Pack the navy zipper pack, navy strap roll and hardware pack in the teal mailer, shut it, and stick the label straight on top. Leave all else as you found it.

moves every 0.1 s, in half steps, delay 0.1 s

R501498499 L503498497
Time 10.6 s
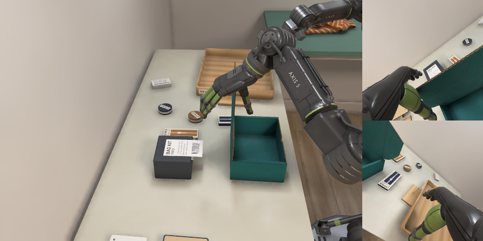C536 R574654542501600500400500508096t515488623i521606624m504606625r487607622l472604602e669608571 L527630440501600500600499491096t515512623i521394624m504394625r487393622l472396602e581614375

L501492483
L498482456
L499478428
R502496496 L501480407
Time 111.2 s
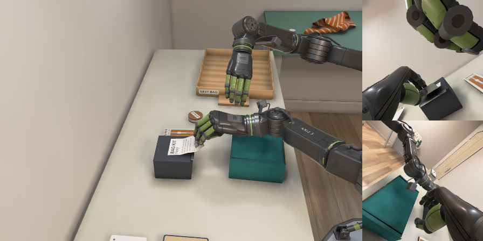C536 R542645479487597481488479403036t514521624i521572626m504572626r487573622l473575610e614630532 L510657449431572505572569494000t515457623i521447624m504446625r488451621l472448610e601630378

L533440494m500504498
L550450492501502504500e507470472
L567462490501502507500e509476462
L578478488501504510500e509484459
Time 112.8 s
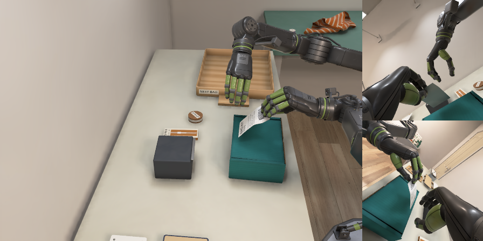C536 R542646479487597481488479403036t514521624i521572626m504572626r487573622l473575610e614630531 L558643460418556513555583491000t515458623i521447624m504446625r488451621l472448610e602623375

hold
L501512501
R503498497 L503526506
R503504486504502499500 L506530503
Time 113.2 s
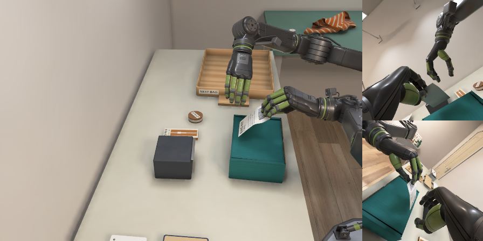C536 R542645479487597481488479403036t514521624i521572626m504572626r487573622l473575610e614630531 L558645460418556514555583491000t515458623i521447624m504446625r488451621l472448610e602625376

R503512470509502495500 L510532499
R503516456512502492500 L514532495
R505520449516502491500 L519530494e498514507
R505522446516502491500 L520528495e498514507
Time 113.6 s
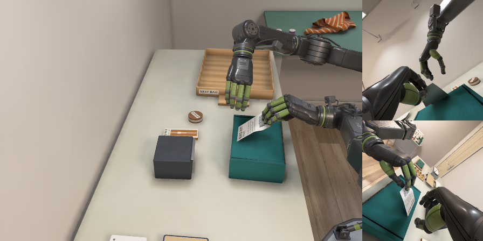C536 R542648474490599486486485402036t514521624i521572626m504572626r487573622l473575610e612630528 L560652460418556514555583491000t515458623i521447624m504446625r488451621l472448610e601629377

R506522448516504491500 L519528497e498516507
R505520455514504492500 L516532496e498518504
R504514463510502496500 L513530496e498520504
R504506480506500497500 L507518496e499512499
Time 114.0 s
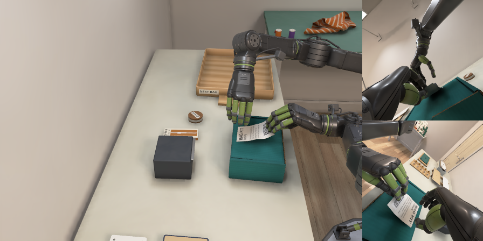C536 R543653464497600498483498401036t514521624i521572626m504572626r487573622l473575610e609628520 L563658460418556514555583491000t515458623i521447624m504446625r488451621l472448610e601632378

R503500494501500499500 L504504499t500493498m500504498r500501500
hold
hold
R509518498
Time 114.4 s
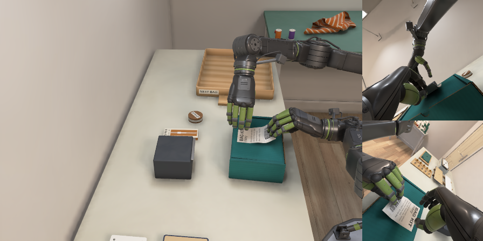C536 R543655462498600501483500401036t514521624i521572626m504572626r487573622l473575610e608628518 L564661459418556514555583491000t515458623i521447624m504447625r488451621l472448610e601633379

R516540496
R514548498
R510542499
R506532497
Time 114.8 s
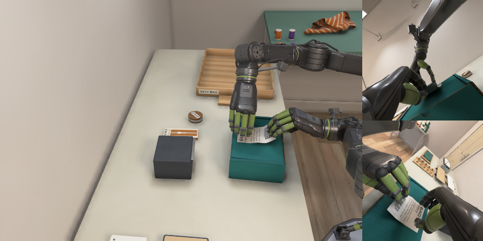C536 R545662461498600500483500401036t514521624i521572626m504572626r487573622l473575610e609632522 L564661459418556514555583491000t515458623i521447624m504447625r488451621l472448610e601633379

R501520499 L500496497t500494498i499506498
R501514499 L490492498t500498499i500502499m500501499
Ri500501500 L482488498t500501500i500499500m500499500r500499500l500499500
L486490497t500503500i500497500m500497500r500496500l500496500
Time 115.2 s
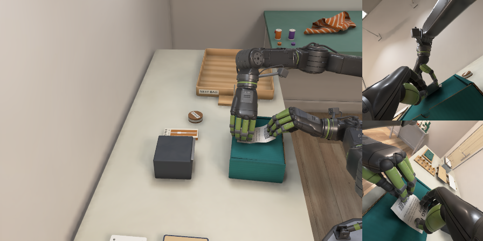C536 R546665461498600500483499401036t514521624i521572625m504572625r487573622l473575610e609635523 L563661460418556514555583491000t515459623i521447625m504447625r488451621l472448610e601633378

Rt501501501 Lt499505500i500495500m500495500r500494500l500494500
Lt499519500i500482500m500485500r500481501l500483500
Lt499528500i500480501m500480501r500478501l500477500
Lt499527499l500482500
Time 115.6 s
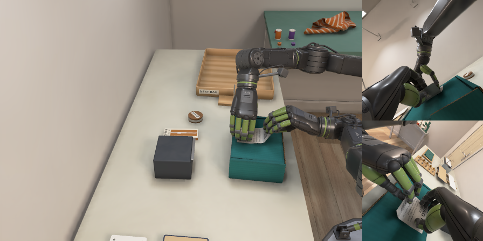C536 R546665461498600500483500401036t515521625i521572625m504572625r487573622l473575610e609635523 L562659459418556514555583491012t516466624i521439625m503439625r488443622l472440610e601633378

Lt498521499i500493500r500489499l500489499
Lt498512499
Rt501501500m500500499 L503500497r500497500
L510502496499502496500t497504500
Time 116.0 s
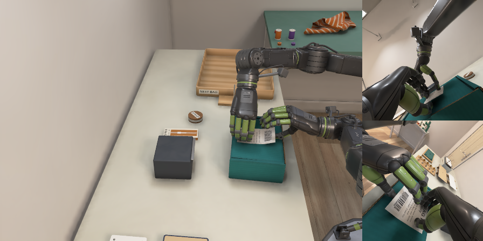C536 R546665461498600501483500401036t515521625i521572625m504572625r487573622l473575610e609635522 L561659459418556514555583491052t516491623i521423625m504424626r488423621l472420609e601633377

L514502495498502491500t497502500
Rm500500501 L519500494499500490500t496502500
L521500494499500490500t496502500
L521500494498504489500t497502501
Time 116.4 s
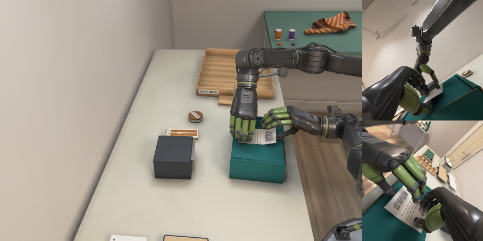C536 R546665461498600501483500401035t518522625i521572625m504572625r487573622l473575610e609635523 L563660459421559513559580490050t516488623i521423625m504424626r488423622l472420609e601633376

Rt496500500 L524498494498506489500t497502501e502488487
L524500494498510491500t499501501e502486479
Rt495499499 L523500495498514491500t500500501e504490475
Rt494499499 L516500496499510496500t501500500
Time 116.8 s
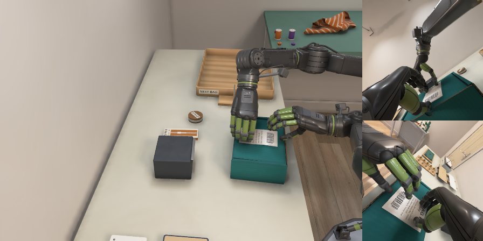C536 R546665461498600500483500401035t519522625i521572625m504572625r487573622l473575610e609635523 L568660458426565516564576486049t513487624i521423625m504424626r488423622l472420609e601631373

Lt501500500
R500512503t495499500 Lt502498500
Rm499502500 Lt502498500
Lt501498500
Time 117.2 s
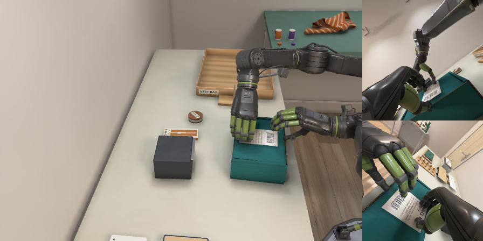C536 R546665461498600500483499401035t515522624i521572625m504572625r487573622l473575610e609635523 L570660457428567519564575483047t514485625i521423625m504424626r488423622l472420609e602630371

L500498500t501498500
Rt498499501 L499498501
Rt500502500i500498500m501500500
Rt502507499i500495499m501498500
Rt502511498i500493499m501496499 L500500500
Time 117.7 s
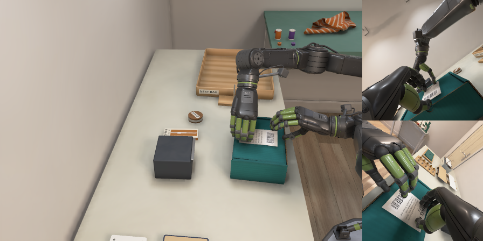C536 R546665461498600500483500401036t514522624i521572625m504573625r487573622l473575610e609635523 L570660458428567519564575483045t515483625i521423625m504424626r488423622l472420609e601630371

Rt502510498i500494499
Rt501507499i500499500m500499500
R501510499t500502500i500501500 L504484496499500496500
R503504500500502500500t500496501i500505501m500503501r500501500l499501500 L512462495498500491500
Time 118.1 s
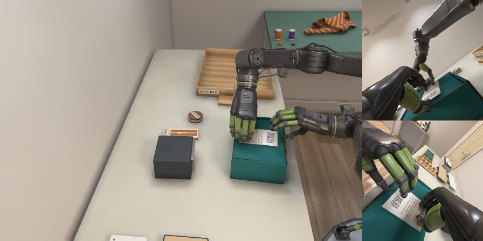C536 R546666461498600500483500401023t516529622i521566624m504569624r487573622l473575610e609635523 L569660458428567519565574483045t515483625i521423625m504424626r488423622l472420609e602630371

R509504498501504499500t500491502i500507501m500505501r500502500l499502500 L509450478498498486500
R523504495t500489502i500508501e509498519 L501448448497496481500e517458441
R534504493t500489502i500507501m499505501 L490454425495496480500e526458419
R539506492t501491501i500505501r500501500 L484462414494498479500e534474407
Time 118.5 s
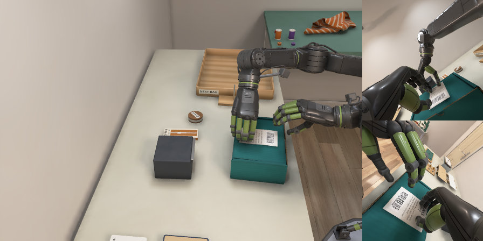C536 R548665461498600500481500402032t514525624i521572625m504573625r487575622l472577610e610635525 L570652452435574516572567483045t515483625i521423625m504423626r488423622l472420609e603624365

R539508492t501494500m500501500 L478470411495498477500e541480408
R537508493t502496500i500502500 L479470413497496479500
R538508494 L482468413495496480500
R537508493t501501500i501500500 L482468413494498479500
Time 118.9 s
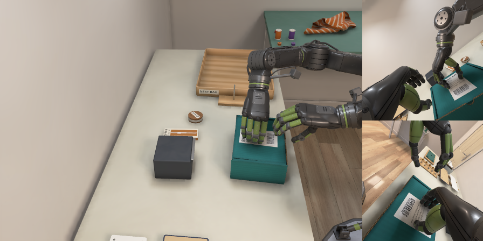C536 R556666459498600500481500402045t514515624i521576625m504575625r487575622l472577610e613635531 L566644431449585512584552482045t515483625i521423625m504423626r488423622l472420609e615618341

R537508493t501509500i500496500m500499500 L482466413495498477500
R540508493t502514498i500492499m500497499 L482466413497496479500e547486448
R531508496t503516498i500492499 L483468423497496481500
Rt502510498i500496499 L488474437496498484500
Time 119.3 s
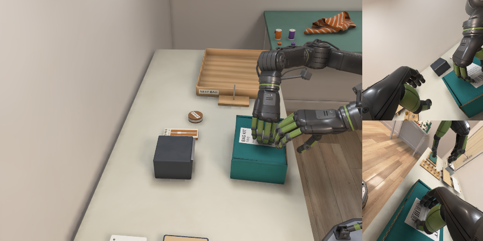C536 R563666458498600500481500402037t513521624i521573625m504574625r487575622l472577610e615636534 L563639414462592508590539482045t515483625i521423625m504423626r488423622l472420609e623616331

Rt501501500i501500500 L493484460498498489500
Rt499488502i501506501m500503501 L498492483
R503504503i501508502
Rt499487502i500509502m500504502
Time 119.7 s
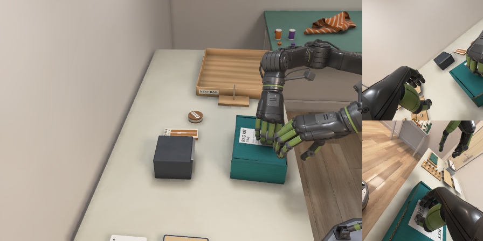C536 R564666457498600500481500402027t516529623i521569624m504572624r487575622l472577610e615636535 L561635404470595506594530483045t515483625i521423625m504423626r488423622l472420609e627616327

Rt500490501
Rt500492501i500506501m500502501
R501502501t500489500i500510500m500507501r500505500l500505500
R503480503500508500500t500487500i500513500m500511501r500507500l501507500
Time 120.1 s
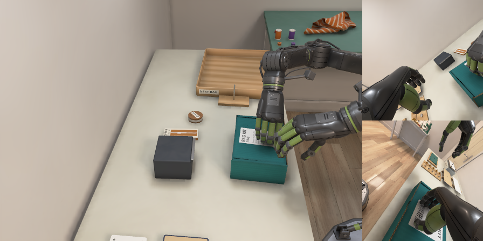C536 R564666457498600500481500402042t515518624i521574626m504575625r487575622l472577610e616636535 L561635404470595506594531483045t515483625i521423625m504423626r488423622l472420609e627616327

R504452510497516500500i500512499m500511500l500506500
R513434540494524503500t501500500i500502499m500504499
R521436573494528503500t500505500i500496500m500498499e548476561
R526448593493530501500i500495500e564480572
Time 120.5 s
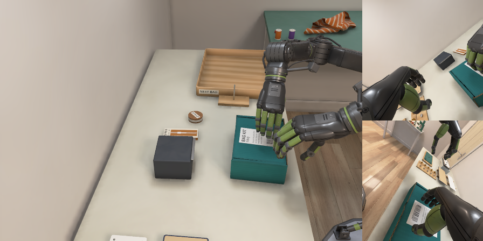C536 R566656463498600498468497405063t515507624i521586625m504585625r487582622l472584610e621632543 L561635404470595506594531483045t515483625i521423625m504423626r488423622l472420609e627616327

R526454599493530501500
R526456599494530503500m500499500
R524452594494530503500t500501500
R524450594494530503500
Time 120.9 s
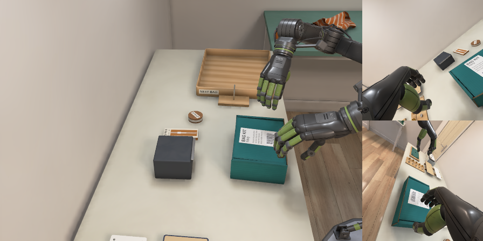C536 R570647482495600494449492414056t515511624i521582625m504583625r487582622l472584610e633630554 L561635404470595506594531483045t515483625i521423625m504423626r488423622l472420609e627616327

R525450592494528503500
R521456579494526503500
R515468557497520503500
R507480531
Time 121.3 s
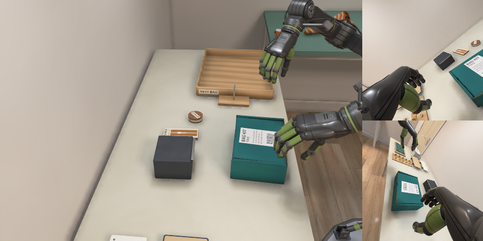C536 R575637502491599490432487428056t515512624i521582625m504582625r487582622l472584610e647629563 L561635404470595506594531483045t515483625i521423625m504423626r488423622l472420609e627616327

R502492509500502500500
hold
hold
hold
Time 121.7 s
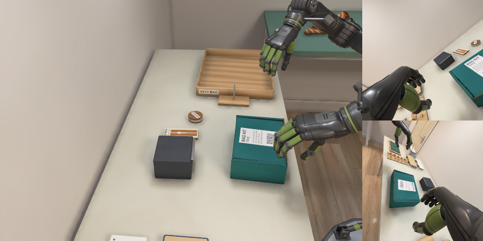C536 R575635506490599490429486431055t515512624i521582625m504582625r487582622l472584610e649629564 L561635404470595506594531483045t515483625i521423625m504423626r488423622l472420609e627616327

hold
hold
hold
hold
